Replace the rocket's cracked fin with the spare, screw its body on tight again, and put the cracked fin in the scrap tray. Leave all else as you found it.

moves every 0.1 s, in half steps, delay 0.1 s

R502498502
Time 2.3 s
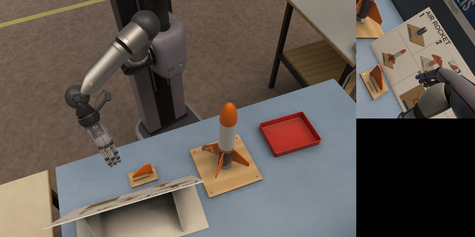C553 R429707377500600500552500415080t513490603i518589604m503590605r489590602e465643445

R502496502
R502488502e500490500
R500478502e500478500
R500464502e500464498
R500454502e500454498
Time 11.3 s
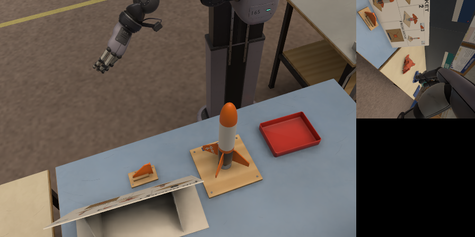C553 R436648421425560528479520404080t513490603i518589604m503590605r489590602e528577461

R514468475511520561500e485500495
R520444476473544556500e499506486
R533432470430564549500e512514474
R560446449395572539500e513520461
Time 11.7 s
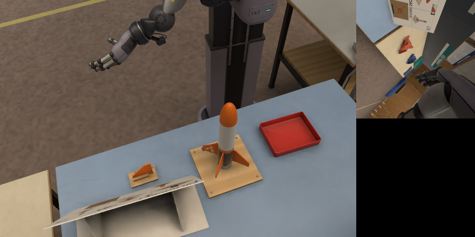C553 R436644418414530541463518409080t513490603i518589604m503590605r489590602e526578460

R598484411378564520500e504524453
R633526379375550496500e489526451
R659552366384538476500e479524453
R673560376394534462500e474524458
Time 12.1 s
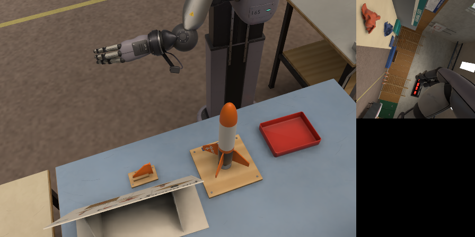C553 R449639406426547548434461436080t513490603i518589604m503590605r489590602e527581453

R681554396406536454500e473522464
R680544419418540450500e472520468
R677532442432544447500e473518472
R666518460444544447500e475516476
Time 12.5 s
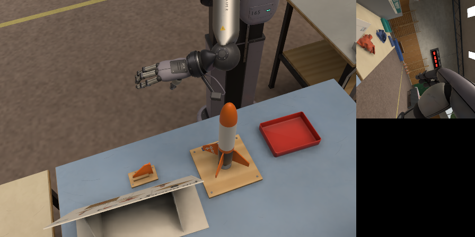C553 R477650387448582524415453477080t513490603i518589604m503590605r489590602e523585447

R652506475456544449500e478516480
R633496484467540453500e479514483
R617490493474538458500e481514485
R597486499481532465500e483510487
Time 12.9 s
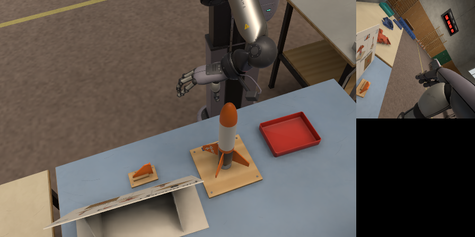C553 R504653381477597507403477510080t513490603i518589604m503590605r489590602e519587443

R578484502488526470500e486508490
R558484504494520477500e490506492
R539488503495514483500e493504495
R523492502e495504497
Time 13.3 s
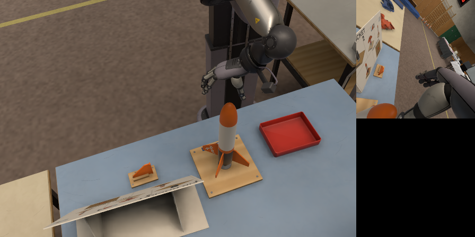C553 R518651380496600501404496528080t513490603i518589604m503590605r489590602e517589442

hold
hold
hold
hold
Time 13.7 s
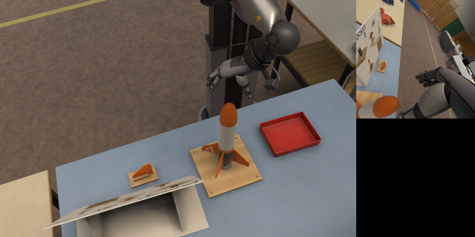C553 R521650380500600500405500531080t513490603i518589604m503590605r489590602e517589441

hold
R503498504
R503496506
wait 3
R502502502500502500500t500501500i500499500m500499500r500499500
R501518504500512500500t500505501i500495501m500495500r500495500
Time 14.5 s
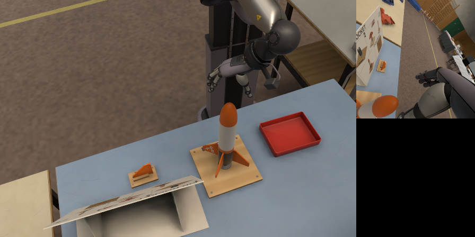C553 R521650380500600500405500531080t513490603i518589604m503590605r489590602e517589442

R501540506500524500500t500504501i500494501
R502572510500542500500t500508501i500493501m500495500r500495500
R502598510500556500500i500495500m500495500r500495500
R502610510500560500500m500495500r500495500
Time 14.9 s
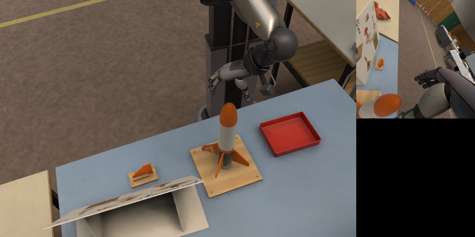C553 R521655381500600500409500541077t513494604i518583605m503585605r490585602e518591439

R501606506500556500500t500507501i500496500m500497500
R501590504500544500500t500500499i501500500m500498500e518546462
R501570504500534500500t500499500i500501500e521538472
R503544504500522500500e520524484
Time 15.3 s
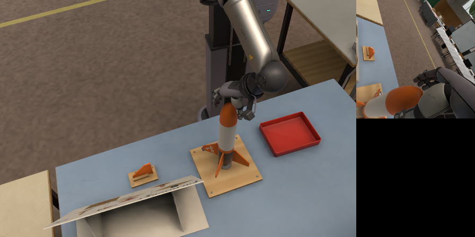C553 R521672382500600500426500567065t513502605i518578605m503581605r490580602e520599432

hold
hold
hold
hold
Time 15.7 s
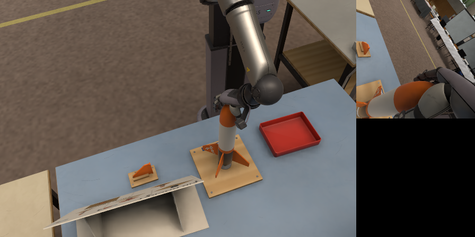C553 R521678382500600500433500574068t513499605i518580605m503580605r490580602e522602430

Rt500504500i500495500m500495500r500495500
hold
Ri500495500m500495500r500495500
R500498502t500503500i500495500m500495500r500495500
Rt500503500i500495500m500495500r500495500
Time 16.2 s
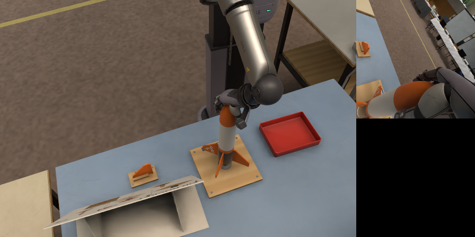C553 R521678382500600500433500574060t513502605i518575605m504575605r490575602e522602430

Rt500503500i500495500m500495500r500495500
Rt500503500i500495500m500495500r500495500
Rt500503500i500495500m500495500r500495500
Rt500503500i500495500m500495500r500495500
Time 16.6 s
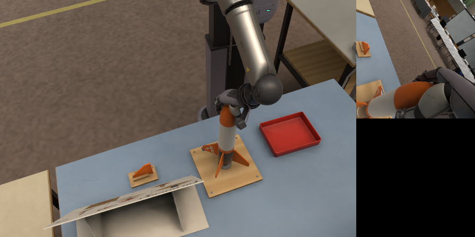C553 R521678382500600500433500574051t513505605i518569605m504570605r490570602e522602430

Rt500503500i500495500m500495500r500495500
Rt500504500i500495500m500495500r500495500
Rt500505500i500497500m500499500r500495500
Rt501518498i500491499m500496499
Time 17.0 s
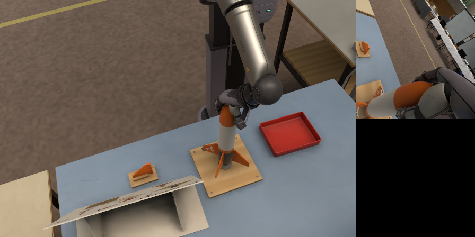C553 R521678382500600500433500574045t513507605i518565605m504565606r490564602e522602430

Rt502530494i500485497m500493498
R502498502500486500500t502533492i499482496m500490497
R502498502500460500500t502533491i499479495m500487497r500498500
R502498502500424500500i499478494m500486496r500496500
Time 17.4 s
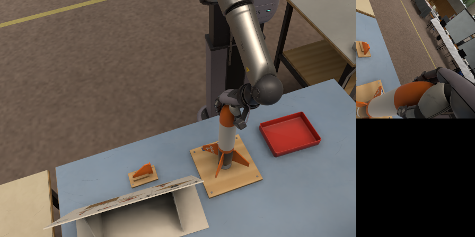C553 R521678382500600500432500573041t513511605i518564606m503565605r490560602e522602430

R504498501498392500500t500533491e499448539
R504498501498368500500t496532491m502488497
R504498499500356500500e474436558
R504496501500352500500
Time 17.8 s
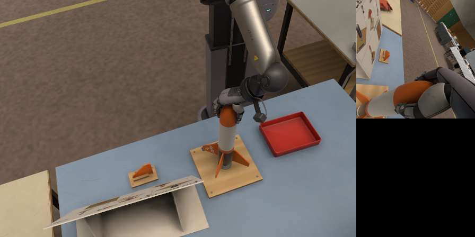C553 R521678382500600500405500532040t518511605i517564605m502563605r490557602e523595435

R505498503500354502500t496533490r500495499e446446563
R507498505500354500500
R505498507500354500500e417466558
R506496509500354500500r500498499e402478554
